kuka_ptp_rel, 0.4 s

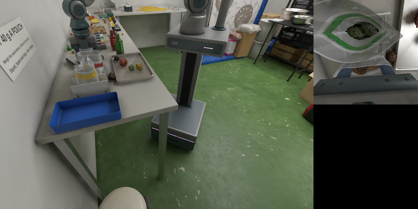R joints 60 58 34 79 -38 52 -59, 533 -401 920, 3 -3 -100, -68 73 -4, 62. Torso joints 602. Base. Camera 1029 190 1236, -69 -30 -66, -40 92 0

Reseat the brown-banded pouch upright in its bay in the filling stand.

PTP_REL {A1 0.07, A2 0.12, A3 -0.05, A4 -0.03, A5 -0.06, A6 -0.08, A7 -0.07}
GRIP(65.9)
